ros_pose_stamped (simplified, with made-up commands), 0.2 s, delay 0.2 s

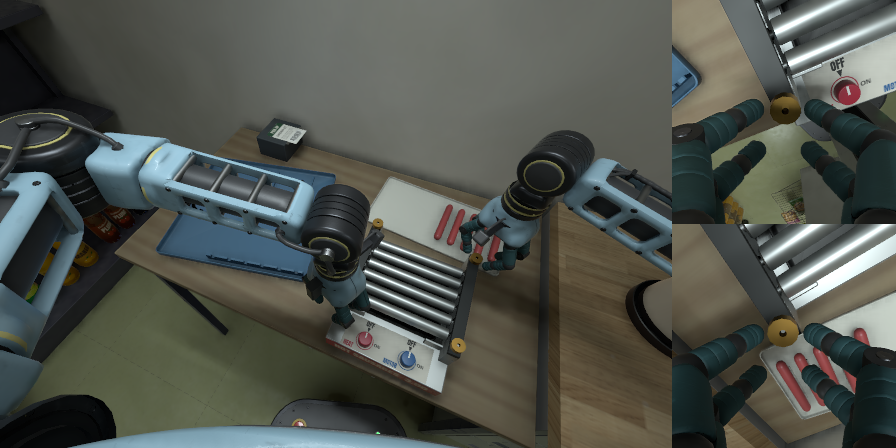R 433 -253 863, 0 0 -100, 77 64 0, 28, tips 18 -22 131, 19 22 131, -19 22 131, -19 -22 131. L 314 21 862, -1 1 -100, -69 -72 0, 28, tips 19 22 131, 19 -22 131, -19 -22 131, -19 22 131. Base. Camera 126 5 1345, 58 5 -81, 8 -100 0
right_pose: {position: {x: 0.4332, y: -0.2525, z: 0.8627}, orientation: {x: -0.425, y: -0.905, z: 0.000, w: 0.003}}
right_gripper: {position: 0.0277}
right_thumb: {thumb_x: 0.0180, thumb_y: -0.0219, thumb_z: 0.1307}
right_index: {index_x: 0.0186, index_y: 0.0220, index_z: 0.1310}
right_middle: {middle_x: -0.0186, middle_y: 0.0220, middle_z: 0.1307}
right_ring: {ring_x: -0.0186, ring_y: -0.0218, ring_z: 0.1307}
left_pose: {position: {x: 0.3135, y: 0.0212, z: 0.8623}, orientation: {x: -0.928, y: 0.372, z: 0.004, w: 0.002}}
left_gripper: {position: 0.0283}
left_thumb: {thumb_x: 0.0189, thumb_y: 0.0222, thumb_z: 0.1308}
left_index: {index_x: 0.0186, index_y: -0.0223, index_z: 0.1309}
left_middle: {middle_x: -0.0186, middle_y: -0.0223, middle_z: 0.1308}
left_ring: {ring_x: -0.0186, ring_y: 0.0217, ring_z: 0.1309}
base: {forward: 0.0000, left: 0.0000, turn_left: 0.000}

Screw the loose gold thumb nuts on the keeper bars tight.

right_pose: {position: {x: 0.4390, y: -0.2346, z: 0.8623}, orientation: {x: 0.092, y: -0.996, z: 0.000, w: 0.000}}
right_gripper: {position: 0.0273}
right_index: {index_x: 0.0186, index_y: 0.0219, index_z: 0.1309}
right_middle: {middle_x: -0.0186, middle_y: 0.0223, middle_z: 0.1308}
right_ring: {ring_x: -0.0186, ring_y: -0.0221, ring_z: 0.1308}
left_pose: {position: {x: 0.3094, y: 0.0024, z: 0.8627}, orientation: {x: -0.989, y: -0.147, z: 0.005, w: 0.000}}
left_thumb: {thumb_x: 0.0189, thumb_y: 0.0218, thumb_z: 0.1308}
left_index: {index_x: 0.0186, index_y: -0.0229, index_z: 0.1309}
left_middle: {middle_x: -0.0186, middle_y: -0.0224, middle_z: 0.1307}
left_ring: {ring_x: -0.0186, ring_y: 0.0217, ring_z: 0.1310}
base: {forward: 0.0001, left: -0.0001, turn_left: 0.000}
